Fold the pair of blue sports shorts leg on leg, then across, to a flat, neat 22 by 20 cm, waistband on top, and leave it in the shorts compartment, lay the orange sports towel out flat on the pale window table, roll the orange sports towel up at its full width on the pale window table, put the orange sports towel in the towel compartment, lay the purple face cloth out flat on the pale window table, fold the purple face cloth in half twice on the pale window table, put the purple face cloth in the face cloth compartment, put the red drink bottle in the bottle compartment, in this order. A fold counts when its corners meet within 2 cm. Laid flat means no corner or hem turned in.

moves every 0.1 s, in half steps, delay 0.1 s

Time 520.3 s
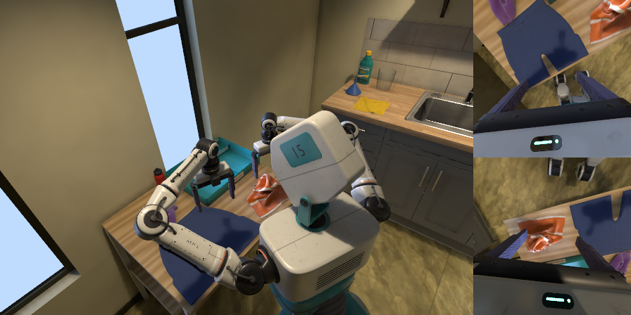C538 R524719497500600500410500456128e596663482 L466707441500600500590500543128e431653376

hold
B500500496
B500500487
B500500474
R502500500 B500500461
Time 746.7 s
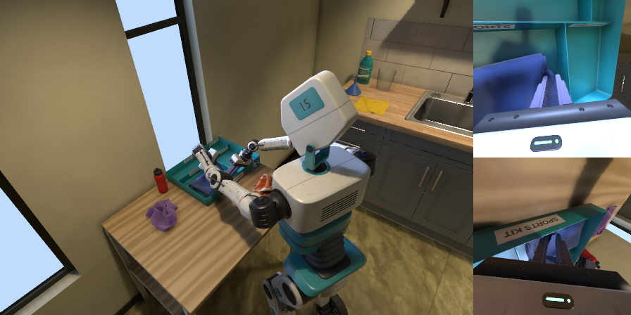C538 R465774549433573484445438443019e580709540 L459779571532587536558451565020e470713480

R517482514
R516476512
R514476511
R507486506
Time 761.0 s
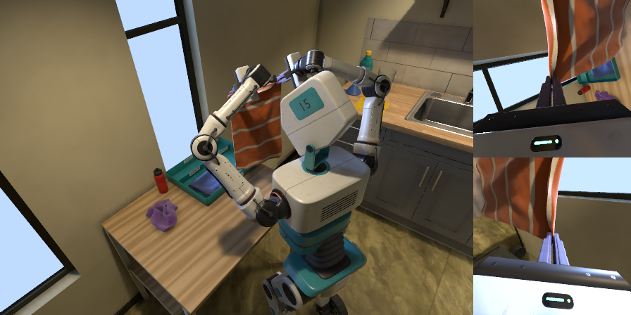C538 R539634553461557573474418550006e631630514 L488634527462557572527582450004e464637439

hold
hold
hold
hold
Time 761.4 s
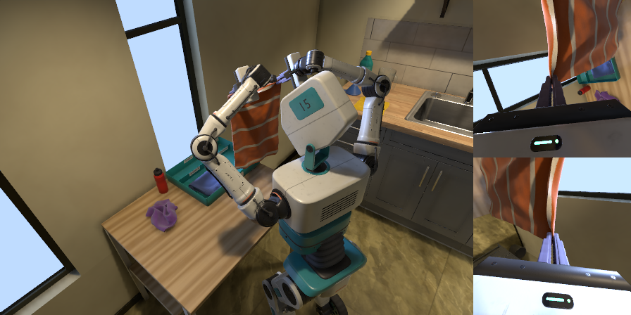C538 R539634553461557573474418550006e631630514 L488634527462557572527582450004e464637439

hold
hold
hold
hold
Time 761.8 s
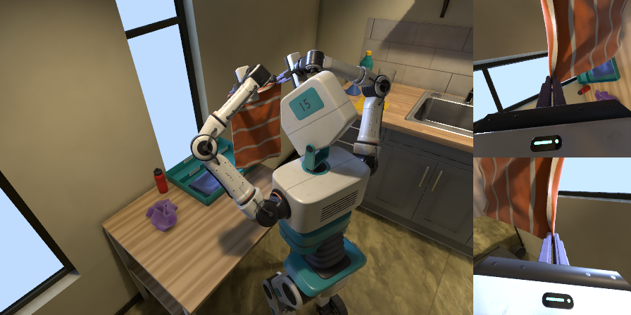C538 R539634553461557573474418550006e631630514 L488634527462557572527582450004e464637439

hold
hold
hold
hold
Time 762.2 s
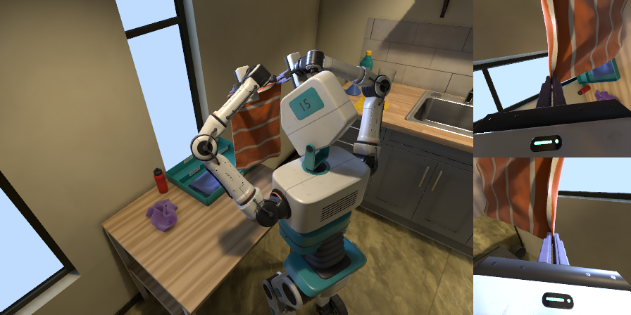C538 R539634553461557573474418550006e631630514 L488634527462557572527582450004e464637439

hold
hold
hold
hold
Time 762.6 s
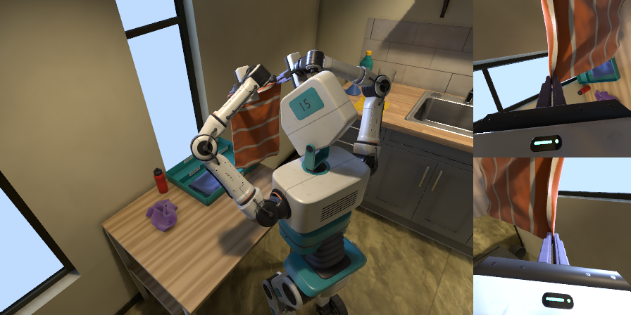C538 R539634553461557573474418550006e631630514 L488634527462557572527582450004e464637439

hold
hold
hold
hold
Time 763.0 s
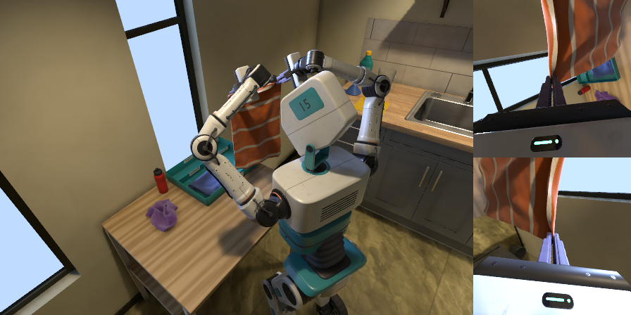C538 R539634553461557573473418550006e631630514 L488634527462557572527582450004e464637439

hold
hold
hold
hold
